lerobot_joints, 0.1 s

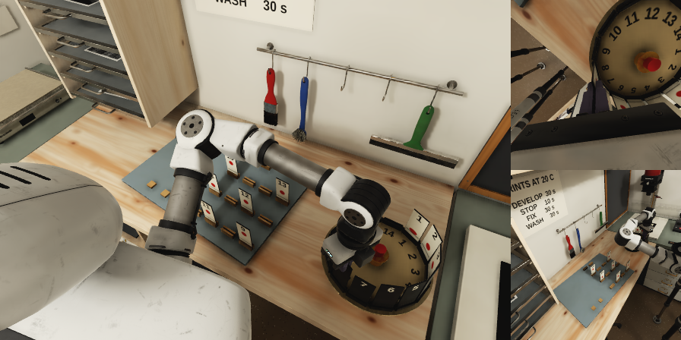R joints -12 113 76 121 64 90 -159, 469 -313 183, 1 0 -100, 74 -67 1, 2. Torso joints 645. Base. Camera 119 -261 844, 63 25 -74, 31 -95 -5
{"j1.pos": -12.0, "j2.pos": 112.7, "j3.pos": 76.0, "j4.pos": 120.5, "j5.pos": 64.0, "j6.pos": 89.9, "j7.pos": -159.1, "grip.pos": 2, "t1.pos": 645.0, "forward.pos": 0.0, "left.pos": 0.0, "turn_left.pos": 0.0}

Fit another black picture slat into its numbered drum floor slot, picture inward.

{"j1.pos": -11.9, "j2.pos": 112.5, "j3.pos": 76.7, "j4.pos": 120.8, "j5.pos": 64.4, "j6.pos": 89.5, "j7.pos": -159.2, "grip.pos": 0, "t1.pos": 645.0, "forward.pos": -0.2, "left.pos": 0.0, "turn_left.pos": 0.0}
